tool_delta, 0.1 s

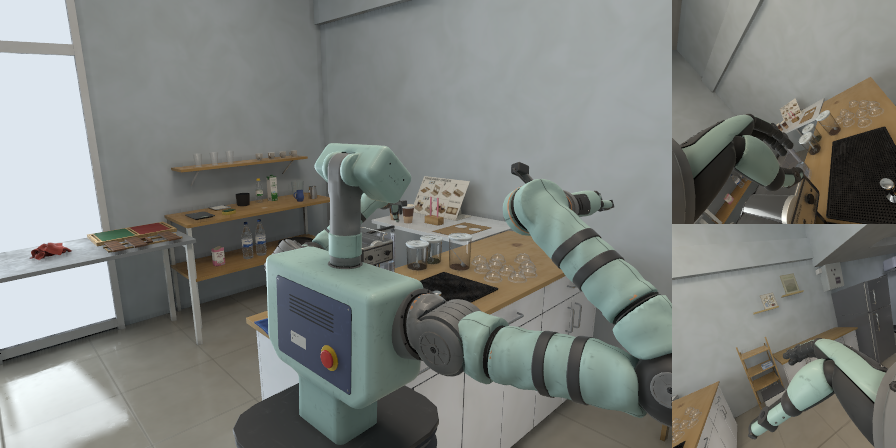R 430 190 829, 22 38 90, 97 -19 -16, 81, tips 13 -10 103, 20 89 104, 5 90 105. L 207 367 1580, 29 87 39, -23 46 -86, 26, tips 13 -20 104, 20 -59 105, 6 -59 106. Base. Camera 784, -1 24 97, 100 3 0

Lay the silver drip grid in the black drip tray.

R500500501t500500500i500500500m500500500 L500500501500500500499t500500500i500500500m500500500 B504492548
